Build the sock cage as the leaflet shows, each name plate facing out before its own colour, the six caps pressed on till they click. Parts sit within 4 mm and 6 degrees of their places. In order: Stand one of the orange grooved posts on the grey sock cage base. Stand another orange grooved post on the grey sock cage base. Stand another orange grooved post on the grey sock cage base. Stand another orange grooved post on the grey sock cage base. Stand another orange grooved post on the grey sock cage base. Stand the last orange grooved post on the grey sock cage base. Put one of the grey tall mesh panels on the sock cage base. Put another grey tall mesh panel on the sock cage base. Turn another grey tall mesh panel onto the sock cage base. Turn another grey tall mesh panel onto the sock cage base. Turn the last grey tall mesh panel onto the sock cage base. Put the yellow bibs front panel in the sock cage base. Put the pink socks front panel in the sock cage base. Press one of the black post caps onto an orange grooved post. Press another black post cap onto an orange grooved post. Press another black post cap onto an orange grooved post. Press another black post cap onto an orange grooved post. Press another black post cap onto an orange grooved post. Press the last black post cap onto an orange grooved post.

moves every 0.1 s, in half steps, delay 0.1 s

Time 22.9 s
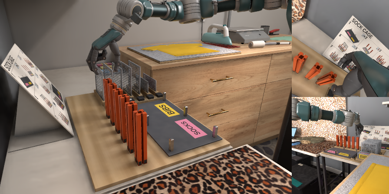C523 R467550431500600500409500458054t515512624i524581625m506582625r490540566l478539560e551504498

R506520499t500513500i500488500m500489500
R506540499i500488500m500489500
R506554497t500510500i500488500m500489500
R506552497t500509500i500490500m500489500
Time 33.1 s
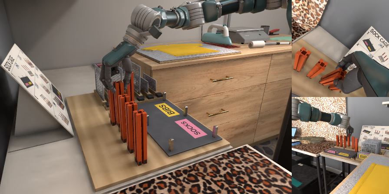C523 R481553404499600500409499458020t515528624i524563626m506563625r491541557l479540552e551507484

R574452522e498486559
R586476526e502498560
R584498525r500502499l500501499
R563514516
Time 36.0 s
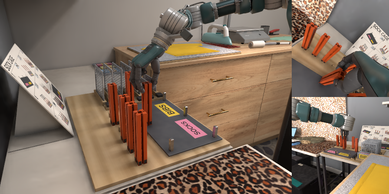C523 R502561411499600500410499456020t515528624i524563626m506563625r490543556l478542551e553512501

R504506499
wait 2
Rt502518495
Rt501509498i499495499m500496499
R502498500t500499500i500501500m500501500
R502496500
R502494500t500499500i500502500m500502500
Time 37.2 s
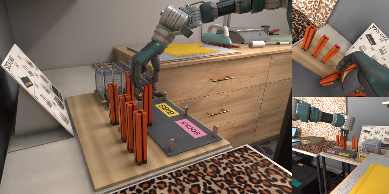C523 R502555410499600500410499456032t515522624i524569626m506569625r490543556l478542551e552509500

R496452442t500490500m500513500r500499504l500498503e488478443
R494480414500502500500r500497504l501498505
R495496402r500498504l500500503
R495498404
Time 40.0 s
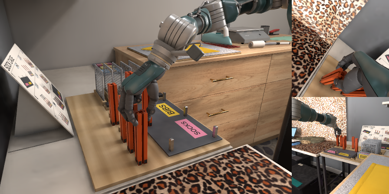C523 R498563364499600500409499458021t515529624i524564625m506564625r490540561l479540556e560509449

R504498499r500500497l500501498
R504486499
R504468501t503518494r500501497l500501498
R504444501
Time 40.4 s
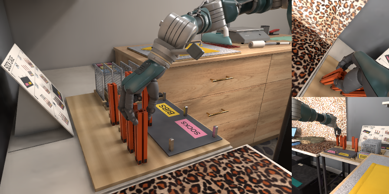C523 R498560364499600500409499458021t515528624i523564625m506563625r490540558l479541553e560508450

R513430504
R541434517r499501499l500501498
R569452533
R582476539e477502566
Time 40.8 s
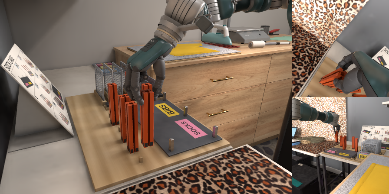C523 R506547368499600500409499458020t516528624i523564625m506563625r490541557l478542551e555505459

R580496537t501518494r500502499
R560512526
R536518515
R519514505
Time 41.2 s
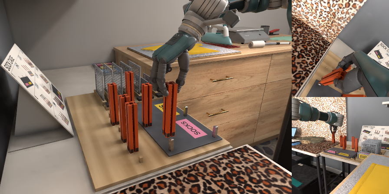C523 R519549374499600500409499458020t515528624i523564625m506563625r490543556l478542551e553507468

hold
hold
hold
R502500500500496500500
R502504498498490500500
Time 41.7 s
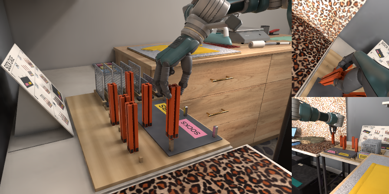C523 R519550374499600500409499458020t515528624i523564625m506563625r490543556l478542551e553508468

R504506499498488500500
R504508499
R502510500
R502510500
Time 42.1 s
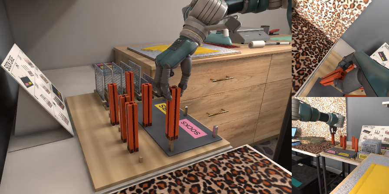C523 R519551374499600499412499452020t515528624i523564625m506563625r490543556l478542551e553509470

R502510500
R504510499
R504510499t500518495
R504510499
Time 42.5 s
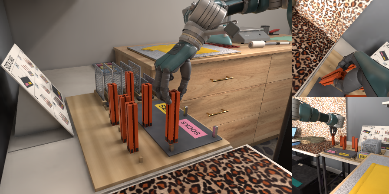C523 R519554374499600499412499452020t515528624i523564625m506563625r490543556l478542551e553510470

R502510500
R502510500
R504508499
R504508499
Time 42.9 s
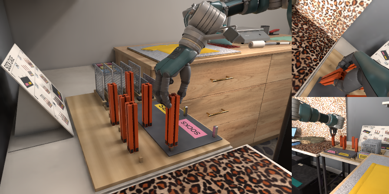C523 R519557374499600499412499452021t514528624i523564625m506563625r490543556l478542551e554512470

R504508499
R502510500
R502510500
R502510500
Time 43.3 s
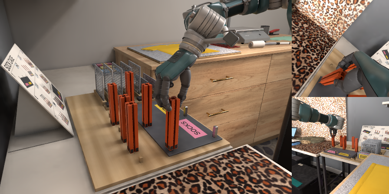C523 R519559374499600499412499452021t514528624i523564625m506563625r490543556l478542551e554513470

R504510499
R504510499
R502506500
R502502500
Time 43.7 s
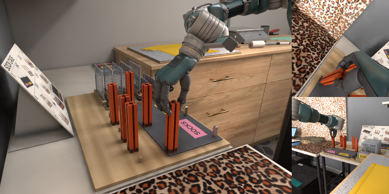C523 R519561374499600499412499452020t514528624i523564625m506563625r490543556l478542551e554514470

hold
hold
Ri500491497m500492497
R502500500t501508498i500496499m500496499
R504496497t500499500i499500500m499500500
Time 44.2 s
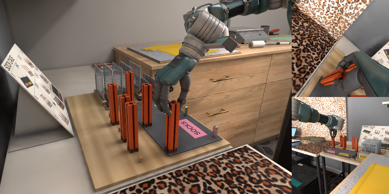C523 R519561374499600499412499452021t514528624i524564625m506563625r490543556l478542551e554514470

R504494497i499501500m500501500
R502492500t500499500i500502500m500502500
R502480500t500499500i500502500m500502500
R500464500t500497500i500503500m500503500e494478499
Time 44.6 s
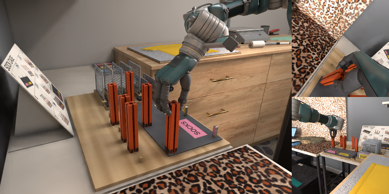C523 R519560374499600499412499452025t514526624i523566625m506565625r490543556l478542551e554513469

R488446502t500492500i500509500m500510500r500499502l500499501e492468497
R468436504t501487500i500514500m501515500r500498506l501498505e493468495
R439454508502504500500t501490500i501512500r500499504l500498504e496472488
R415484512502508500500r500497504l501499506e501482480
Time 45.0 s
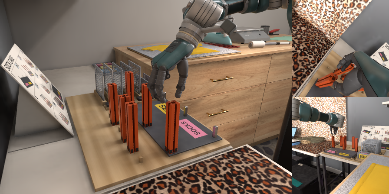C523 R514549375499600499412499453047t515516624i523577625m506578625r490541560l478540554e553506469

R409502513502508500500r500498504e504488473
R415506514500506500500l501499504
R443514510500504502500l500500502
R472518504500502502500r500500502l500500501
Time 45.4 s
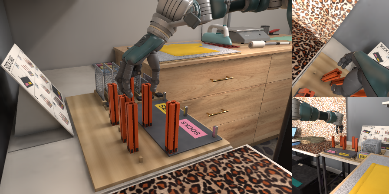C523 R495549377500600500409500458054t515512624i524581625m506581625r490539564l479539559e554504463

R492514501r500501501
Rr500501501
Rr500501501
hold
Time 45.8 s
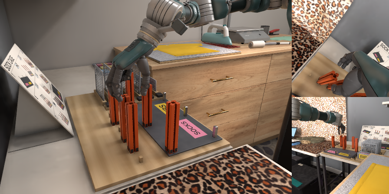C523 R492552378500600501409500458054t515512624i524581625m506581625r490540565l479539559e554505463

R504502499t500503500i500497500m500497500
R504510499t500509500i500492500m500491500
R504520499t500512500i500488500m500488500
R504536499t500511500i500488500m500488500
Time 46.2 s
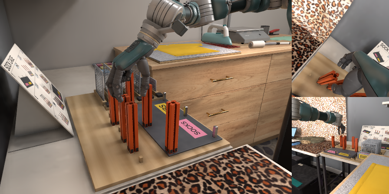C523 R492553378500600500409500458043t515518624i524576625m506575625r490540566l479539559e554506462

R502546500t500510500i500488500m500488500
R502540500t500510500i500495500m500494500
R504528499t500503500i500495500m500495500
R504514499t500505498i499497499m500497498r500500499
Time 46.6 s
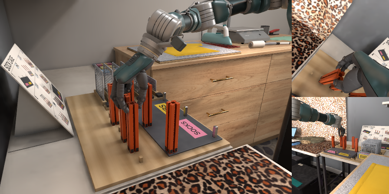C523 R492562378500600500409500458023t515527625i524565626m507565626r490540566l479539559e556510461

R504508501500502500500t501512496i499493498m499493497r500500497l500500497
Rt502519494i498491497m499491496l501500497
Rr500500497
Rt503519494i499490497m500490496r500500497l501501498
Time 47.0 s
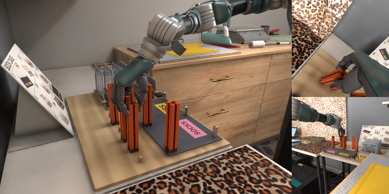C523 R492563378499600500409499458021t515528624i524564625m506564625r490540563l479539557e556511461

Ri499490497l500500498
Rr500500497l500500498
Rr500500497l500500498
R504500499500500500500
R504488499r500501497l500501498
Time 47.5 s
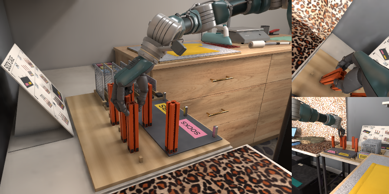C523 R492563378499600500409499458020t515528624i524564625m507563625r490540559l479540554e556511461

R504472501
R506448501
R513432504r499501499l500501499e489468510
R534432515e485470534
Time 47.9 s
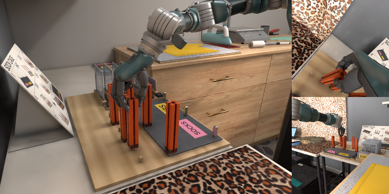C523 R493556378499600500409499458020t516528624i524564625m507563625r490541557l478541552e554506464

R562446528
R584470539t501519494r500502499
R595488541
R600500537
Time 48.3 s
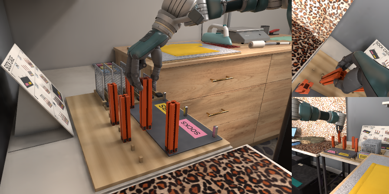C523 R507546385499600500409499458020t515528624i524564625m507563625r490543556l478542551e551506478

R603500530e498506547
R604502522
R605500514
R608500505
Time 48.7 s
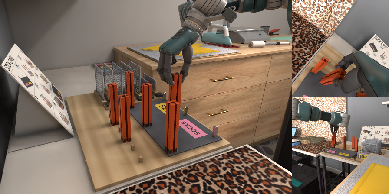C523 R528547391499600499409499459020t515528624i524564625m507563625r490543556l478542551e551508485

R607500499
R597504499
R581506499
R558512498e502506486
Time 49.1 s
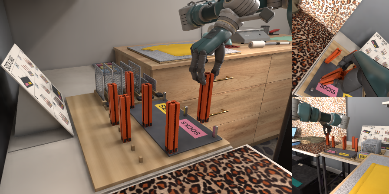C523 R549547392499600499409499459020t515528624i524564625m507563625r490543556l478542551e552511482

R538516499
R518510500
hold
hold
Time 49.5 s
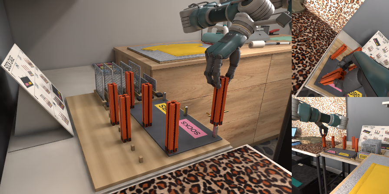C523 R556550392499600500409499458020t515528624i524564625m507563625r490543556l478542551e552512481

hold
R502500498500498500500
R501502496500494500500
R502506498
R502508500
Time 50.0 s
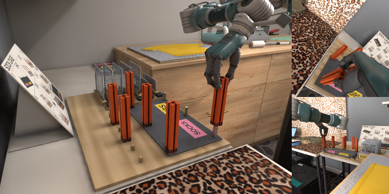C523 R556550391500600500410500456020t515528624i524564625m507563625r490543556l478542551e552512481

R502510500
R502510498
R502510500
R504510499
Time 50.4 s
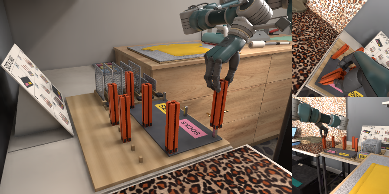C523 R555553391500600500410500456020t515528624i524564625m507563625r490543556l478542551e553514481

R504510499
R502510500
R502510500
R502510500
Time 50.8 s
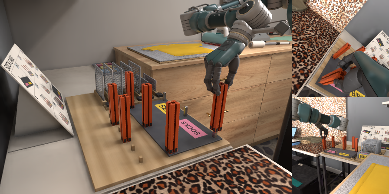C523 R556555391500600500410500456020t515528624i524564625m507563625r490543556l478542551e553515482

R502510500
R502510500
R504510499
R504510499
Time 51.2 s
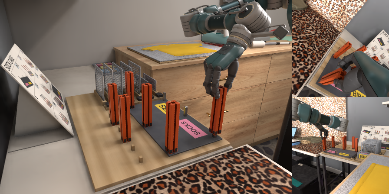C523 R555558391500600500410500456020t515528624i524564625m507563625r490543556l478542551e553516482

R502510500
R502510500
R502510500
R504510499
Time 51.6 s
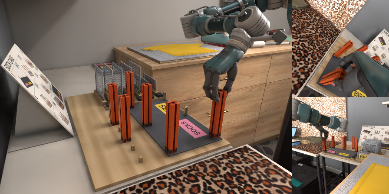C523 R555560391500600500410500456020t515528624i524564625m507563625r490543556l478542551e554517482

R504506499
hold
R502502500
hold
Rt502518495m499491497
R502500498t501509498i499495499m500496499
R502498498t500499500i500501500m501500500
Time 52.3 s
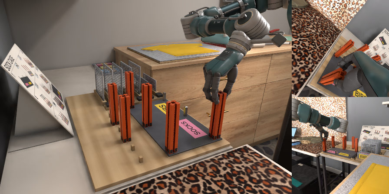C523 R556561391500600500410500456020t515528624i524563625m506563625r490543556l478542551e554518482

R502496498m500501500
R504496497t500499500i500502500m500502500
R504486497t500499500i500502500m500502500
R502474500t500497500i500503500m500503500
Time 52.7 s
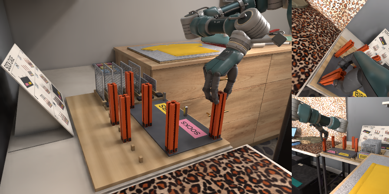C523 R556561391500600500410500456025t515526624i524566625m507565625r490543556l478542551e554517482

R494454499t500492500i500509500m500509500r500499502l500499503
R480436499t500487500i500514500m500514500r500498506e488462502
R454446500i500512500m500512500r500498504l501498506e489462508
R425472500t500494500r500497504e493476519
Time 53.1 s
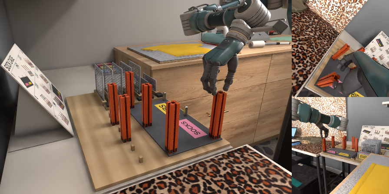C523 R552550390500600500410499456046t515516624i524577626m507577626r490542560l478541554e552511482

R407492501m499503500r500498504l500500503e496488517
R403498499l500500502e496486515
R403498499
R405498499r500500502
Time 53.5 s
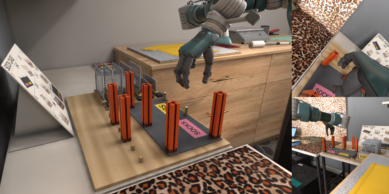C523 R531548391500600500410500456054t515512624i524581625m506581625r490539564l478540558e551508485

R405498499500502502500r500501501l501500501
R405498499r500501501
R405498499r500501501
R403498499
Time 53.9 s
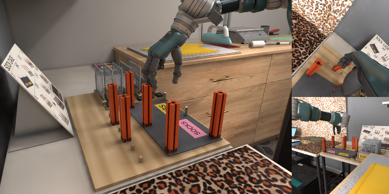C523 R510548390500600501410500457054t515512624i524581625m506581625r490540565l479539559e551506482

R407500499
R415504500e500486460
R437512499498502502500
R464518499
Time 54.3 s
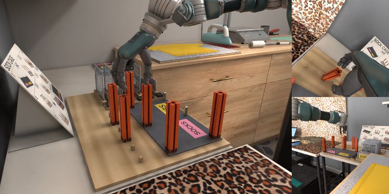C523 R489549391500600501410500457054t515512624i524581625m506581625r490540566l479539560e551504474

R488518500
hold
R504500499
hold
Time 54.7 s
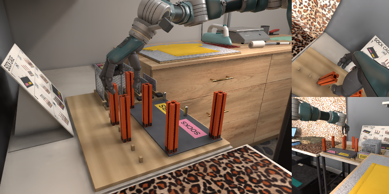C523 R486552390499600500409499458054t515512624i524581625m506581625r490540566l479539560e552505473

Rt500501500i500499500m500499500
R502506500t500506500i500494500m500494500
R504514499t500512500i500488500m500488500
R504530499t500512500i500488500m500488500
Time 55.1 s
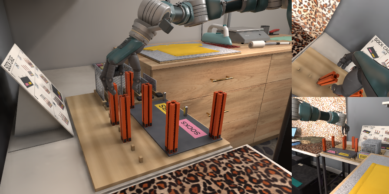C523 R486553390499600500409499458043t515518624i524575626m506576626r490540566l479539560e552506473

R502546502t500511500i500487500m500487500
R503546504502502500500t500510500i500494500m500494500
R505532503t500508500i500494500m500494500
R504518501t501502499i499497499m500498499
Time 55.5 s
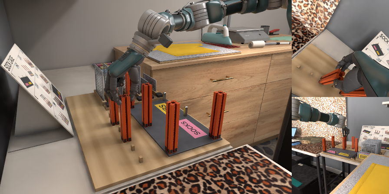C523 R486562391499600501409500458023t514528625i524565626m506565626r490540566l479539560e553510472

R504512501t502508497i499493498m500494497r500500498l500500498
Rt502517495i498490497m500491496r500500497
Rt502519494l500500497
Rt502520494i498490497m500491497r500500497
Rr500500497l501500498
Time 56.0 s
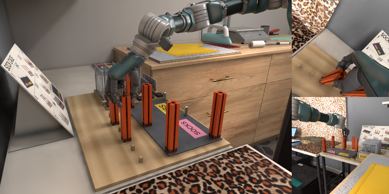C523 R486563391499600500409499458020t515528624i524563625m507564625r490540563l479540557e553510472

Ri499489497r500500497l501501498
Rr500500497l501501498
hold
R504494499r500501497l500500498
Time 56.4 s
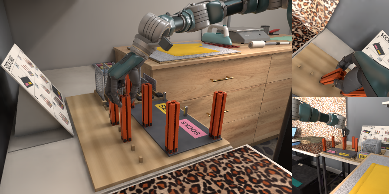C523 R486563391499600500409499458020t515528624i524563625m507564625r490540559l479540554e553510472

R504480499
R504458499t503519494l500500498
R506438501
R525432509r499501499l500501499
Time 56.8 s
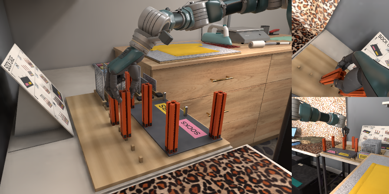C523 R486555391499600501409500458020t515528624i524563626m507563625r491541557l479540552e552507473

R555438519e490480548
R578458528e493488564
R593480534r500501499l500501499e497500567
R598496539e501506566
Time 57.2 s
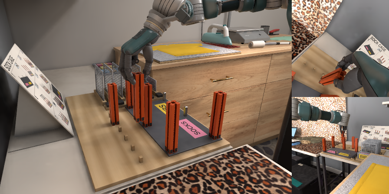C523 R501546397499600500409499458020t515528624i524563626m507563625r490542556l478542551e550505486

R597502545
R592502554
R585500561
R580500568
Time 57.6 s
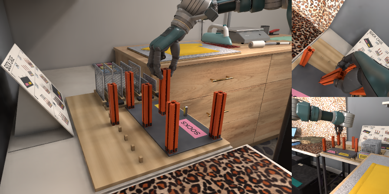C523 R520546408499600500409499458020t515528624i524563626m507563625r490542556l478542551e552507502

R577500574e519496576
R568502571e521492576
R559504563e521494564
R545510546e517494550
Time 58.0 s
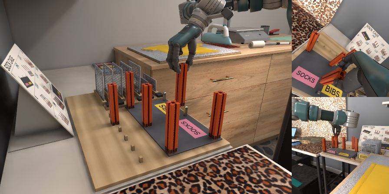C523 R535547423499600500409499458020t515528624i524563626m507563625r490542556l478542551e556506517

R530516530e515502532
R516514516e509502521
R507506505e504498512
Re501498504
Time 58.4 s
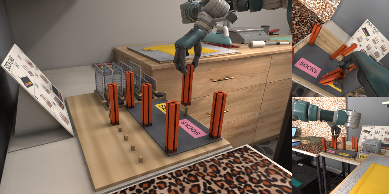C523 R539550428499600500409500458020t515528624i524563626m507563625r490542556l478542551e558506522

hold
hold
R504498497500498500500
R504502497498496500500
R504506497
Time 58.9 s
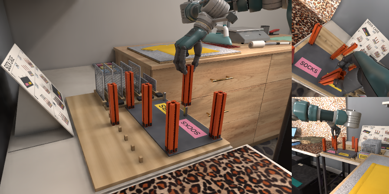C523 R539550427500600500410500457020t515528624i524563626m507563625r490542556l478542551e558506522

R502508500
R502508500
R504510499
R504510499
